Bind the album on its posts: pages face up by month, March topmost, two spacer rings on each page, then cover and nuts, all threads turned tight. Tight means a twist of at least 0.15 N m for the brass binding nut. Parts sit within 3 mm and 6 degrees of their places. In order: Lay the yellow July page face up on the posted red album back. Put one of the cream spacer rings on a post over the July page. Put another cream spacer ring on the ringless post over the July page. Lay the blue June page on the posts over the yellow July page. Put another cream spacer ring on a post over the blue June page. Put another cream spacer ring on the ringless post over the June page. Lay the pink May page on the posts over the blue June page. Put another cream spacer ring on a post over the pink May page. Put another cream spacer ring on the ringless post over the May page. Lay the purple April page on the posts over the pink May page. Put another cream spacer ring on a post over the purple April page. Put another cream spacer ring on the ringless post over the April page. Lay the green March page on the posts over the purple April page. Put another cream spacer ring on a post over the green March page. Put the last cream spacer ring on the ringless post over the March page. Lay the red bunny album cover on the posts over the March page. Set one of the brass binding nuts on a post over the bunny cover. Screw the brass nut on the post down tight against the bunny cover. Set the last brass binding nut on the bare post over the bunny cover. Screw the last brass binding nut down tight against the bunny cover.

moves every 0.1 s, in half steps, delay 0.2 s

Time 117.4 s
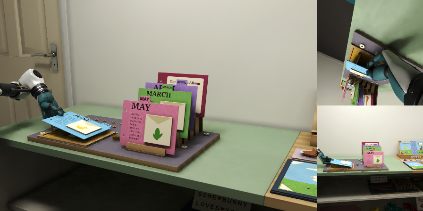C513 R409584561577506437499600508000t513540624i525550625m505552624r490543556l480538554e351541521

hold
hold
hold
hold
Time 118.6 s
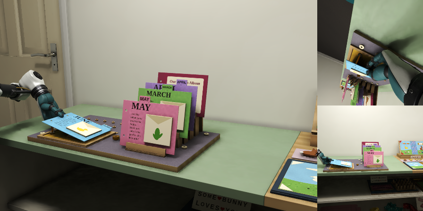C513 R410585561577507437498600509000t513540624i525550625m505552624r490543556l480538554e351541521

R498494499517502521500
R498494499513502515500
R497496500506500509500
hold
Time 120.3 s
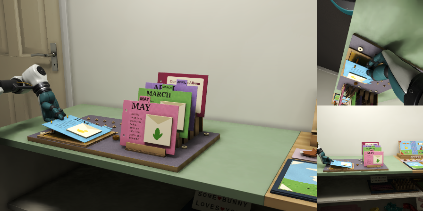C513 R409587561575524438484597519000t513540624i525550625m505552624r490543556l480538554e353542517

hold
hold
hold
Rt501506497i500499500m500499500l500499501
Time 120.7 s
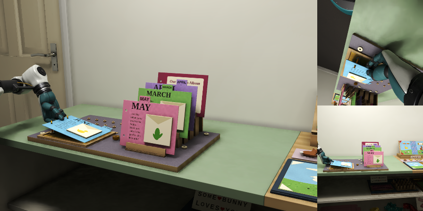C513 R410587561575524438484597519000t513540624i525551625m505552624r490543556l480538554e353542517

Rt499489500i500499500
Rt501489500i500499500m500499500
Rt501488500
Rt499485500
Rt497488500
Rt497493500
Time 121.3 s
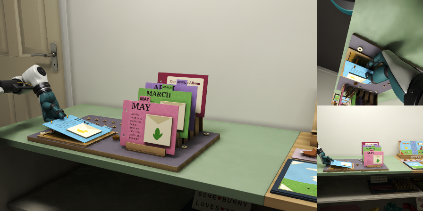C513 R410587561575524438484597519008t514529624i525550625m505552625r490543556l479537554e353542517

hold
hold
R498498499505500504500
R498498499508500509500
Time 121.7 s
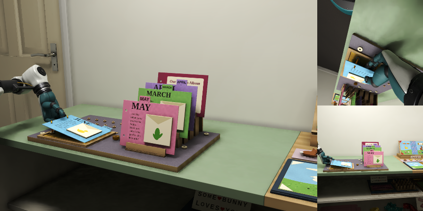C513 R410587561575524438484597519017t511519624i525550625m505552625r490543556l479537554e353542517

R500500497514500518500t500501500
R500502497519500525500
R502504497523500530500
R501504496523498533500
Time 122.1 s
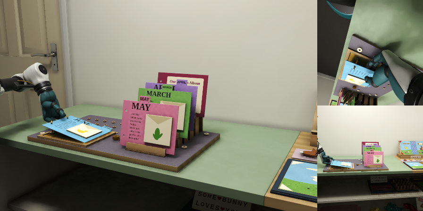C513 R410589561571540442472592529016t511520624i525550625m505552625r490543556l479537554e355543514

R498500499521498529500
R494500501519498525500
R488500506512500517500
R482500507
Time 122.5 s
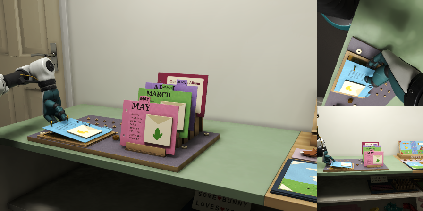C513 R409590561563558449457582539016t511520624i525550625m505552625r490543556l479537554e361544508

R477492513503504502500
R476482515506508502500
R480464513516518505500
R487454507527530508500
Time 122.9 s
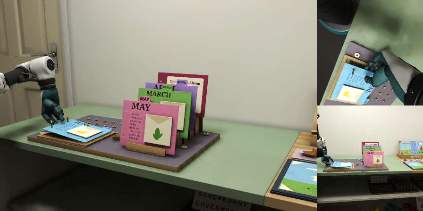C513 R406590563560563450455578543016t511520624i525550625m505552625r490543556l479537554e360544508

R502456497537542511500
R513466487543552516500t500499501
R520472480548556516500
R522474481549556518500t500499500
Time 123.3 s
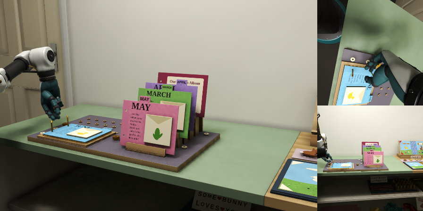C513 R405583564542577452464563569016t511520624i525550625m505552625r490543556l479537554e368544500

R520476480549556518500
R519476479549556518500
R519478479548556516500
R517478481548554516500
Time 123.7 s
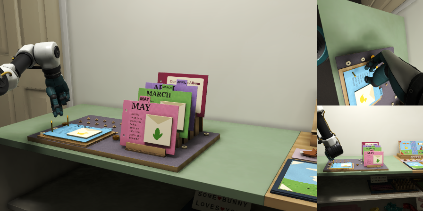C513 R408579560518593469490533594017t511519624i525550625m505552625r490543556l479537554e388536476

R515482484542548514500
R511484486533540513500
R506490492524528508500
R502492497516518505500
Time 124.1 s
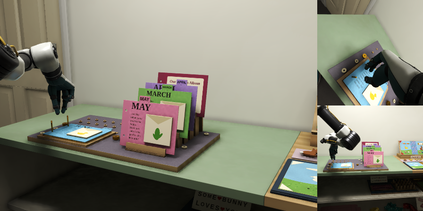C513 R411576557503600493519506598017t511519624i525550625m505552625r490543556l479537554e403518457

hold
hold
R500498503500500500500
hold
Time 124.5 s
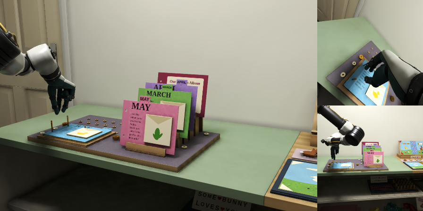C513 R411575557500600500526500596017t511519624i525550625m505552625r490543556l479537554e405514454

hold
hold
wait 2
R496500505
hold
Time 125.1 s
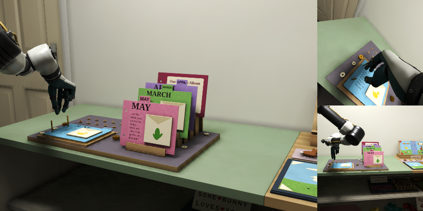C513 R412575557500600500526500596017t511519624i525550625m505552625r490543556l479537554e405514454

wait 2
Ri500501500
Rt501497501i501509502m500498497
Rt502490502i502523504m500490485r500499502
Rt503479501i496542502m500487466r500500503l500500501
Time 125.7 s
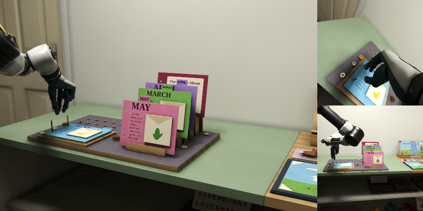C513 R411576557500600500526500596017t511519624i525550625m505552625r490543556l479537554e404515454

Rt503476499i491543498m501494458r500498507l500501503
Rt503482498i492531495m501502466r500499505l500500502
Rt502489498i495516495l500501504
Rt500493498i496508497r500500502
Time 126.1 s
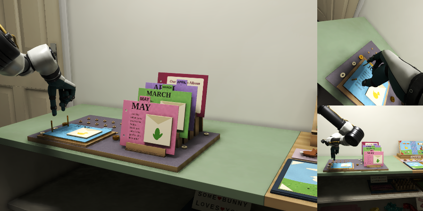C513 R411576557500600500526500596060t515494625i519598626m506541580r490541562l479538557e404515454

Rt500496499r500500502
Rr500500502
Rr500500502
hold
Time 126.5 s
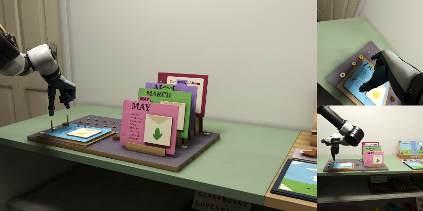C513 R411576557500600500526500596070t515488623i515603624m506543574r490541564l478538559e404515454

hold
Rr500499501
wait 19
B501504500
B505515500
B511531499
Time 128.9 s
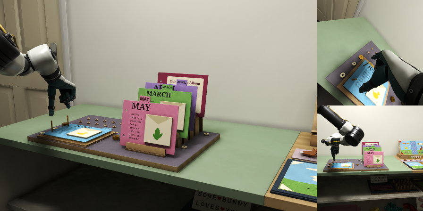C513 R411576557500600500526500596071t515488623i515604624m506543574r490540566l478538559e404515454

B515543499
B517548499
B516544500
B512533500
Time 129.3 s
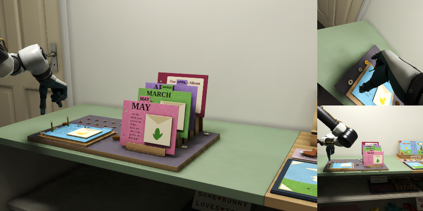C513 R396575566500600500527500596071t515488623i515604624m506543574r490540566l478538559e388516463

B506517500
hold
hold
hold
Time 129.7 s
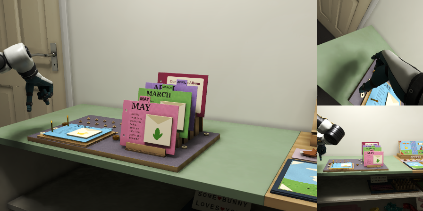C513 R388576572501600500527500596071t515488623i515604624m506543574r490540566l478538559e382514468

hold
hold
hold
hold
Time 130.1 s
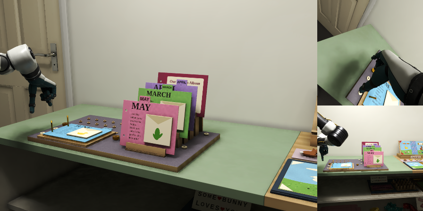C513 R389576570500600500527500596071t515488623i515604624m506543574r490540566l478538559e381515467

hold
hold
hold
hold
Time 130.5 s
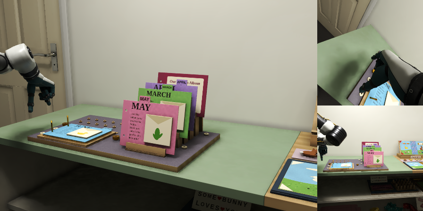C513 R389576571500600500527500596071t515488623i515604624m506543574r490540566l478538559e381515468

hold
R498502499498502496500t500516501i500488501
R502508491496504492500t500517500
R503518480494508485500t500515498i500488500
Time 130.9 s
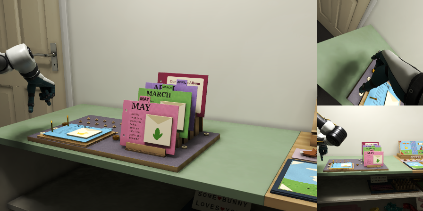C513 R389576570501600500527500596067t515491624i515602625m506543574r490540566l478538559e381515467

R506526469491512478500t500509492i500489489
R506538459487518470500t500511485i500488484
R509544452487520465500t500509486i501489484
R508542453487520465500t501511490i501490491
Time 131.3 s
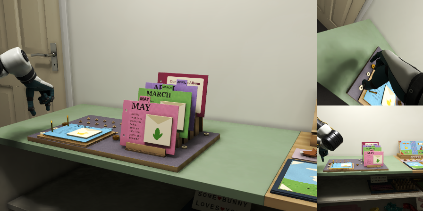C513 R391581565513599494534501594037t516510617i515582616m506543574r490540566l478538559e369524465

R507538458487518467500t502510495i502490497
R506532466488514473500t501505499i500499499
R505526474490510480500t500504498i501496498m500500499r500500499l501501499
R505516484494508485500t499500500i500497500m500501500r500501500l501501500
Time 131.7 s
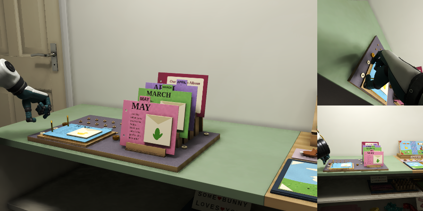C513 R393589555532593483546500589020t517522607i517571608m506543574r490540566l478538559e350533465

R503510490494506491500t500501500
Rt501502500m500500501r500500501l500500501
Rt501505499i501496499m500500499r500500499l500500499
Rt500502500i500499500m500499500r500499500l500499500
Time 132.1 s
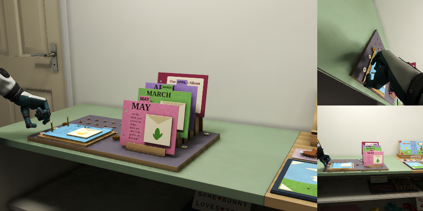C513 R394591552538590478549500587018t517523607i517569608m506544574r490541566l479539559e345535465

Rt500503499i501496499m500500499r500500499l500500499
Rt500499501i500502501m500500501r500500501l500500501
Rt500499500
hold
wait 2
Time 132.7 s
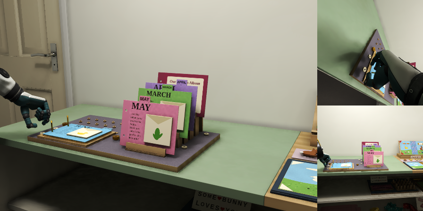C513 R394591552538590478549501587016t517526606i518568608m506544574r490540566l479539560e345535465

hold
R503506500
R507518500501500498500
R510530500
R512532501
R507526500
